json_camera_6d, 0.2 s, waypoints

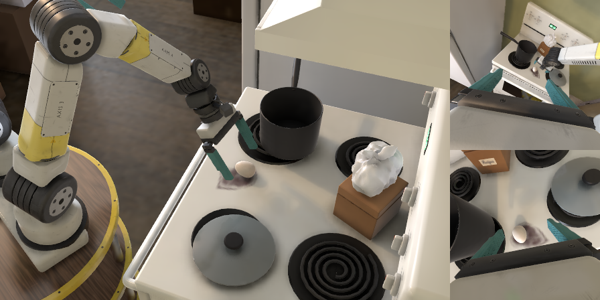R 39 25 1353, 47 76 46, -54 65 -54, 110. L -285 -349 1317, 80 54 27, -15 61 -78, 110. Camera 1082, -3 -69 -72
{"right": {"position": [0.039, 0.025, 1.353], "rotation": [0.703, -0.004, -0.711, -0.537, 0.652, -0.535], "gripper": 0.110}, "left": {"position": [-0.285, -0.349, 1.317], "rotation": [0.582, -0.586, -0.565, -0.145, 0.608, -0.780], "gripper": 0.110}}

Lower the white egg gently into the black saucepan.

{"right": {"position": [0.033, 0.015, 1.373], "rotation": [0.735, -0.076, -0.674, -0.467, 0.664, -0.584], "gripper": 0.110}, "left": {"position": [-0.285, -0.349, 1.317], "rotation": [0.581, -0.585, -0.566, -0.146, 0.609, -0.780], "gripper": 0.110}}
